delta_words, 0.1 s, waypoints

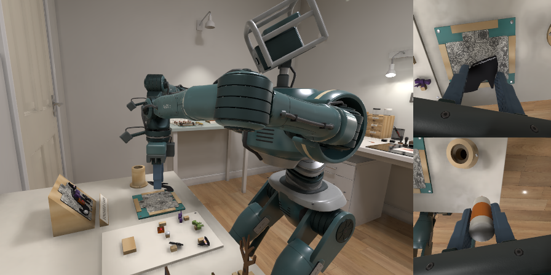R -177 179 762, 0 100 0, -65 -1 76, 27. L -132 250 579, -1 100 0, -9 0 100, 39. Base. Camera 315, 0 20 98, 100 -2 0

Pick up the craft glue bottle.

R up 1 away 1 tipaway 0 close 4 L away 1 tipaway 0 close 1 B499500500
